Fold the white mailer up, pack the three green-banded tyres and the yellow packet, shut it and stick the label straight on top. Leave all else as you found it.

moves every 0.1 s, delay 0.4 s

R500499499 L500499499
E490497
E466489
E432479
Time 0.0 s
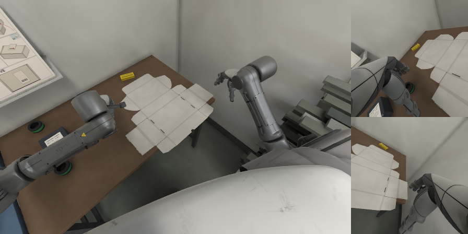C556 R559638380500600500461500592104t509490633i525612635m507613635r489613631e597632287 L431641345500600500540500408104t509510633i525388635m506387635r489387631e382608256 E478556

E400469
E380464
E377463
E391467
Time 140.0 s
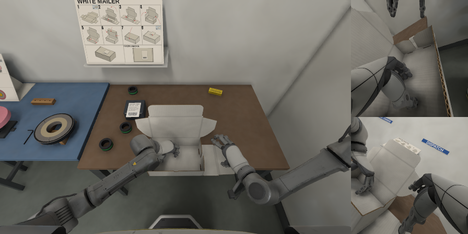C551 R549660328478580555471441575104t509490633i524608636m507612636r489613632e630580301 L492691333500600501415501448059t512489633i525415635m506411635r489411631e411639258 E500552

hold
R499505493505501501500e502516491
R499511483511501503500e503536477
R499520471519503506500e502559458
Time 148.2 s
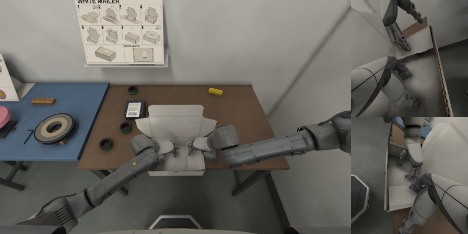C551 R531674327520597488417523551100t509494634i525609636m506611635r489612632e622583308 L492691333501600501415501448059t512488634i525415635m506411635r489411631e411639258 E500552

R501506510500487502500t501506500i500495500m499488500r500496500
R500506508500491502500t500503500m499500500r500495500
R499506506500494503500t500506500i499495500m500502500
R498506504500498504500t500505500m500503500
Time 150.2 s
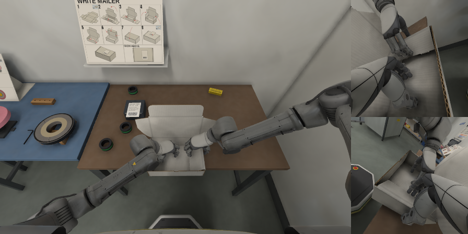C551 R528682335507600500400507501059t512513634i525589635m507589635r489589631e613572319 L492691333501600501415501448059t512488634i525415635m506411635r489411631e411639257 E500552

R502503500t500506500i500495500m500498500r500498500 L502476496502495498500
R503506499t500505499 L505469493502491498500i500499500
R503507498t500506499m500496500r500499500 L508470490503485497500
R503508499t500506500i499495500m500497500r500498500 L510473489505481496500
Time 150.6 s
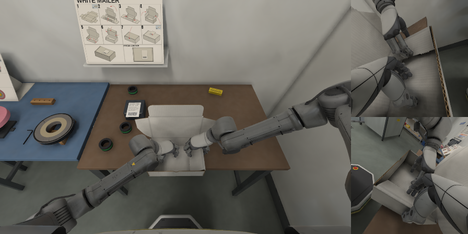C552 R528682335507600499400507501054t513518634i525586636m507589635r489584631e613572318 L491689332501600500415501448059t512487634i525413636m506411636r489411631e410639256 E500552

R503507499t500505500m500497500r500499500 L512477487505479496500
R503507499t500505500i500496500m500497500r500499500 L513478486505478497500
R503507500t499505499i500496499m500496500r500499500 L514480486506478498500e539508465
R503506500t499504499i500495499 L518481485507478498500e531504474
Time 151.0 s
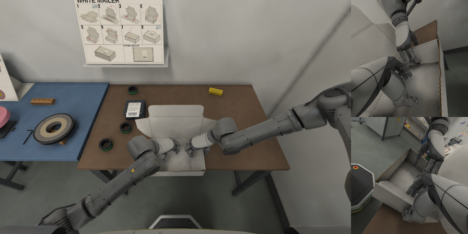C552 R529684335507600500400507501046t514522633i525583635m507586635r489582631e613573318 L494678330505600505425507434059t512487634i525412636m506411636r489411631e414641249 E500552

R503506500t499504500m500497500 L523486483508479500500e527502481
R503505500t500503500i500497500r500499500 L528490482508481501500e527501487
R503504499t500504500i500497500m500498500 L532496481509484503500e525501495
R504503499t500504499i500496500m500497500r500499500 L534501482510487504500e527500496
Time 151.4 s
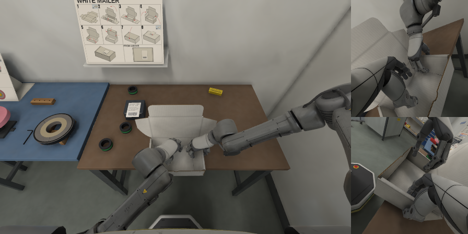C552 R530687335507600499400507501037t515527633i525578635m507582635r489580631e612574318 L500668325507599515450516415059t512487634i525412636m506411636r489411631e429646233 E500552

R504502500t500506499i500495500r500499500 L535505483510489505500e531499493
R503501500t500506498i500494499m500497499r500498500 L535507482509491506500e533498494
R503501500t500507498i499493499m500497499 L534508482508492506500e528499506
R503501500t500508498i499492499m500497499r500498500 L531508486507492505500e521499520
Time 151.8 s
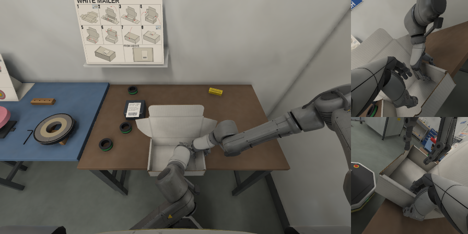C552 R532689336507600499400507501031t515530634i525576635m507579635r489579631e612575318 L511665318499596528473526407059t512487634i525412636m506411636r489411631e440647227 E500552

R503500500t500509498r500498500 L522510495506494503500e513499528
R503500500t500511497i499492498 L513512503503497502500e506500528
Rt501512497i499491498m500497500r500498500 L505510506501499501500e501500523
Rt501514497i499490498m500496500r500498499 L501506505e498500517
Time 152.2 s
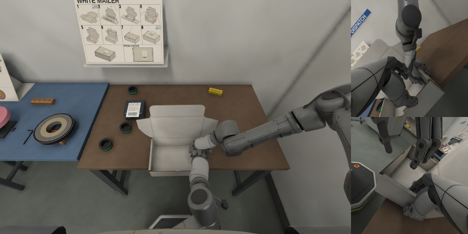C551 R533689336507600500400507501027t516532633i525574635m507577635r489578631e612574318 L526667312486591539483537408059t512487634i525412636m506411636r489411631e453646226 E500552

Rt501515496r500497499 L498503502e498500509
Rt501516495i499488497m500495499
Rt501518495i499487497r500499500
R499501499t501519494m500495499r500499500
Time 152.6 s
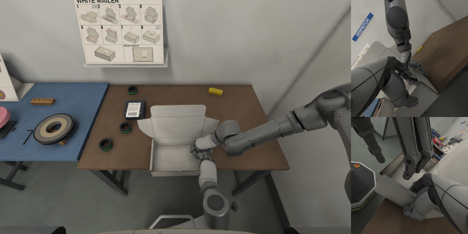C552 R534689336507600499400507501027t516532633i525574635m507576635r489576631e612574318 L531672313481589543487541410059t512487634i525412636m506411636r489411631e456646236 E500552

Rt501520493i499487496
Rt502521493i498486496m499495498r500498500
Rt502522492m499494498 L499499499
Rt502523492i498485496r500498500 L499498499
Rt502524491r500497500
